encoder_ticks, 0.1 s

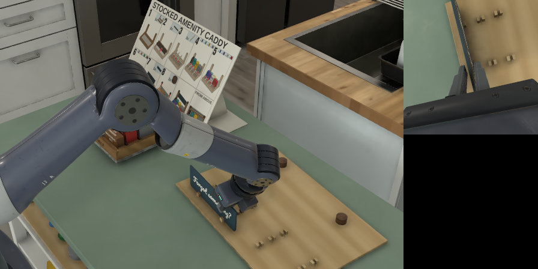R joints 19 65 60 32 66 61, 617 -74 62, 5 50 -87, 99 -11 0, 17. Torso joints 575. Base. Camera -37 -793 963, 51 63 -59, 78 -63 0
2262,2783,2735,2416,2799,2743,17,575,0,0,2048

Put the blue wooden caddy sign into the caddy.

2261,2783,2734,2416,2799,2745,0,575,0,0,2048
